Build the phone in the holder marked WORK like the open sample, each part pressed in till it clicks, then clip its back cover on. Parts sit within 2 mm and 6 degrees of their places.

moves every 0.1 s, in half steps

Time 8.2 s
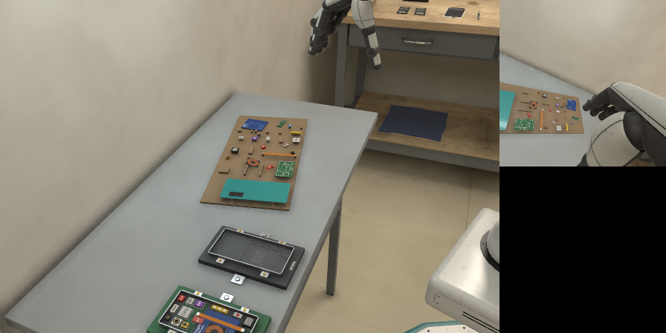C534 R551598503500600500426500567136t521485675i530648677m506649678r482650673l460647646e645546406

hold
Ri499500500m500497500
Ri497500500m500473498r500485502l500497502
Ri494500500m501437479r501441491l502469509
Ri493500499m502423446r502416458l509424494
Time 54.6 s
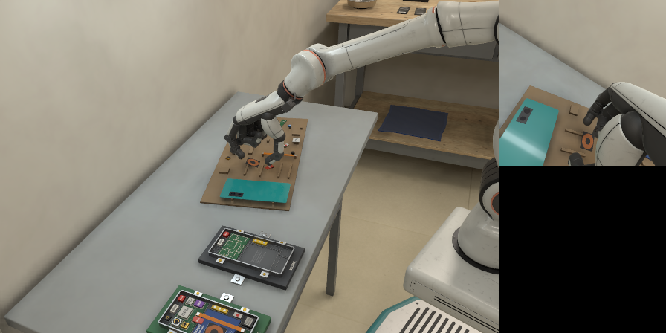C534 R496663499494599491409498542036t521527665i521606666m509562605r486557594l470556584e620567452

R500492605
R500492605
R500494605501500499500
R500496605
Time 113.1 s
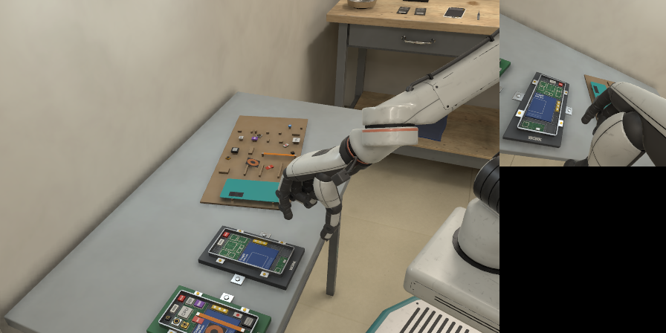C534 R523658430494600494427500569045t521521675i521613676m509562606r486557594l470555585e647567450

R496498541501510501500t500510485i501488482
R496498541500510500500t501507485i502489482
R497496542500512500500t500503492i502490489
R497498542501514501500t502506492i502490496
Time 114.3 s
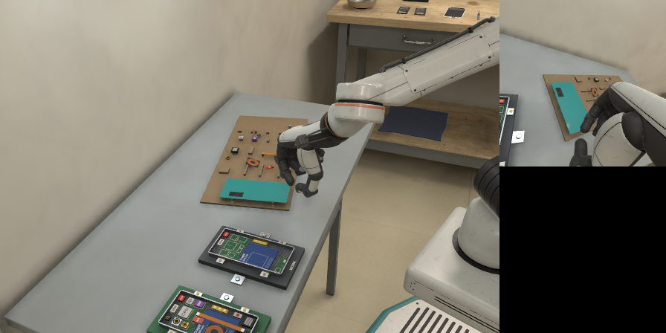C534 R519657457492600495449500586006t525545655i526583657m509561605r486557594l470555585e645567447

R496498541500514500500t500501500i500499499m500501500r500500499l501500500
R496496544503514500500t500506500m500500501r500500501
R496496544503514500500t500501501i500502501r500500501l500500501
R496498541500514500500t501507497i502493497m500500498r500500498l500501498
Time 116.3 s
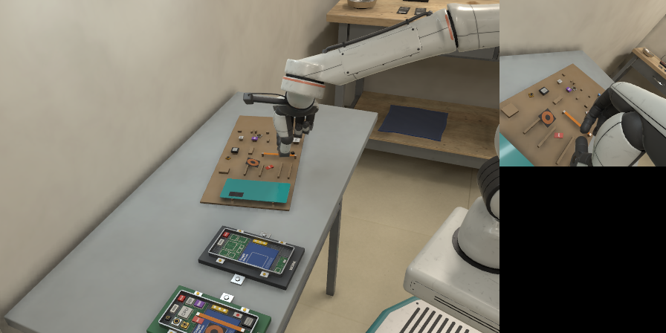C534 R514658498491600500501500600000t525552655i526582657m509562605r486557594l469556585e623567447

R497508531501514501500
R497508531500514500500
R499510530500514500500
R499512527501514501500
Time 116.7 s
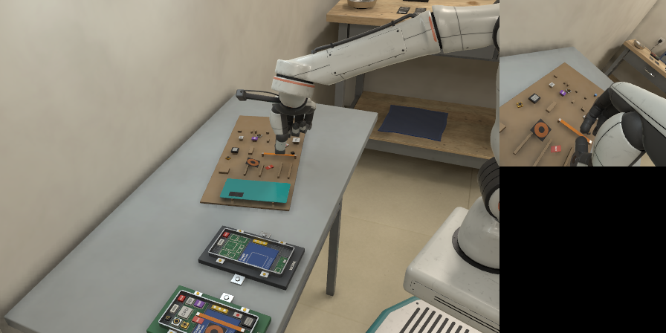C534 R513661505491600501513500599000t525552655i526582657m509562605r486557594l469556585e617568449

R499512524501514501500
R499512521500512500500
R500514520500510500500
R500514517501510499500
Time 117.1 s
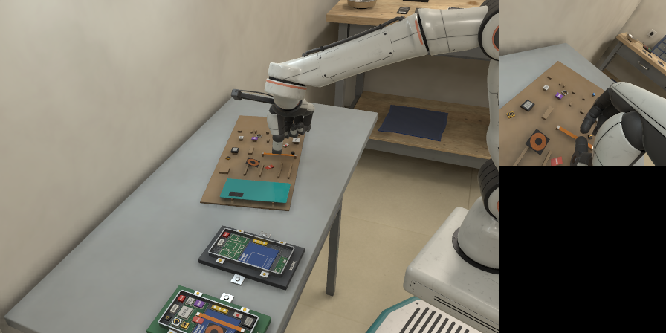C534 R512663509491600502520500598000t525552655i526582657m509562605r486557594l469556585e612569451

R500514514501510499500
R500514511500508500500
R500512508501506501500
R500510506501504501500
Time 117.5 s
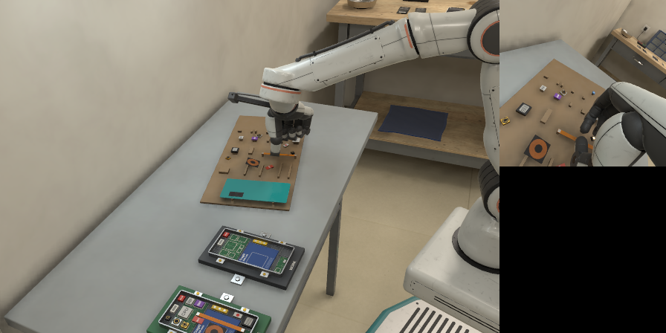C534 R512667512491600503527500596000t525552655i526582657m509562605r486557594l469556585e608570452

R501510501
R504510501
R503506500
hold
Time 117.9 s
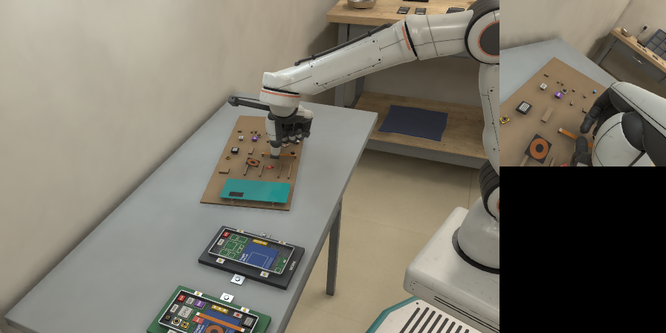C534 R512669512491600503527500596000t525552655i526582657m509562605r486557594l469556585e607570452

hold
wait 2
R504504501
R504508501499502501500
R504508501
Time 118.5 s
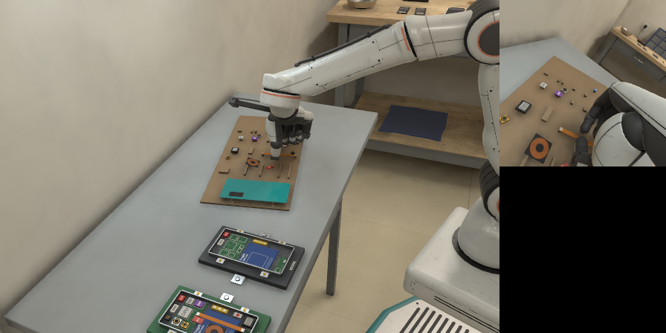C534 R512670512491600503528500596000t525552655i526582657m509562605r486557594l469556585e607570452

R503506500
R503506500
R503504500
hold
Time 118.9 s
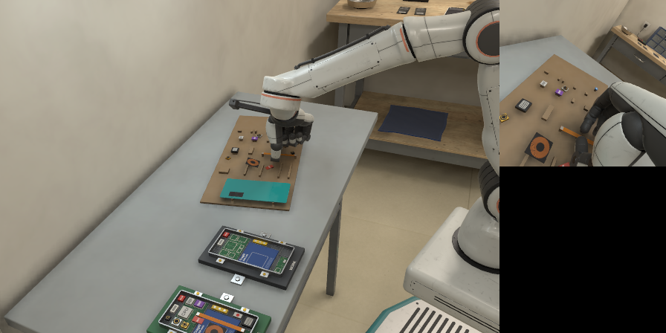C534 R512672512491600502528500596000t525552655i526582657m509562605r486557594l469556585e607571452

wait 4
R504498499
hold
hold
hold
Rt500506500i501495500
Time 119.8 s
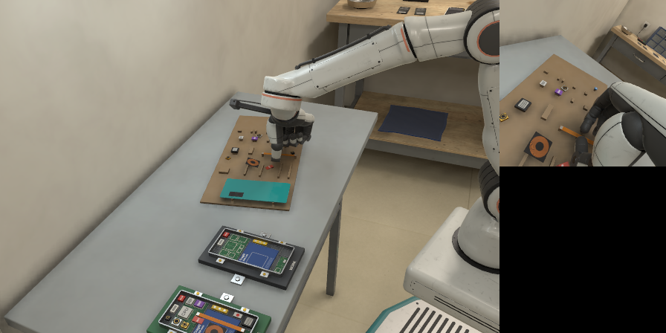C534 R513672512491600502528500596000t525552655i526582657m509562605r486557594l469556585e607570452

hold
Ri501495500
Rt500500499i500498500
R503494500t500501499i500498499m500500499r500500498l501500498
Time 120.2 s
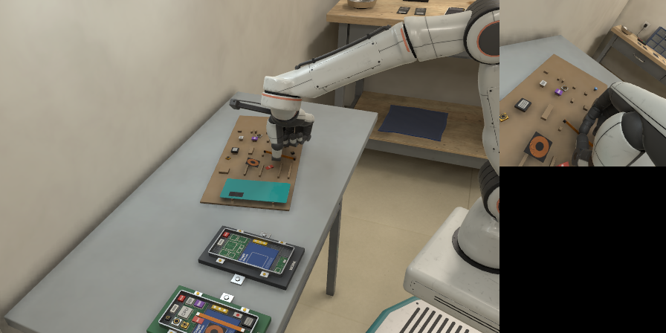C534 R513672512491600502528500596000t525557655i527577657m509562605r486557594l469556585e607570452

R501486499i500498499m500500496r500500496l501500496
R500478489m500500496r500500496
R497470469500502500500m500500496r500501496l500501497
R494466443500506500500m500500497r500501497l500501498
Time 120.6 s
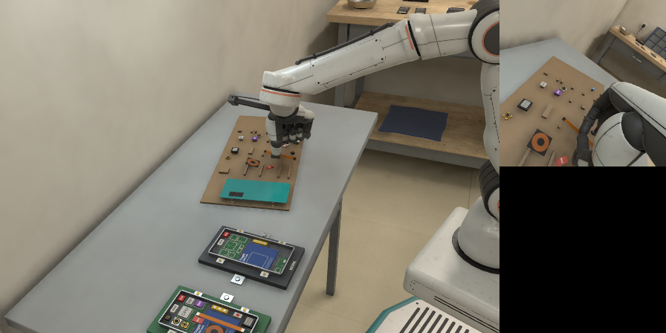C534 R512667507491600503529500596000t525557654i527576656m509562600r486557589l470556581e608570451

R489468418500506500500
R486474401499506499500l501500499
R486480393499508499500
R487486391499506499500m500500499
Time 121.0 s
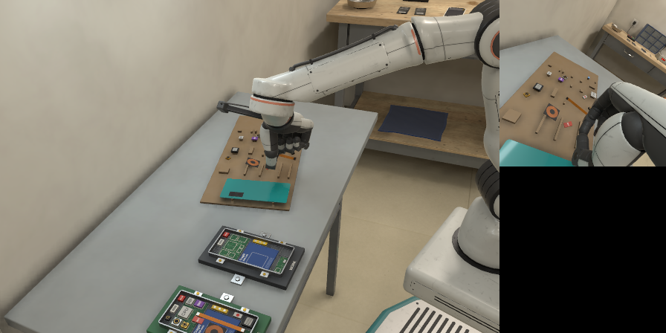C534 R509661486491600504535500594000t525557654i527576656m509562599r486558588l470557579e608570447

R486490390499506499500
R484494388497506500500
R484498388497506500500
R487500388497506500500
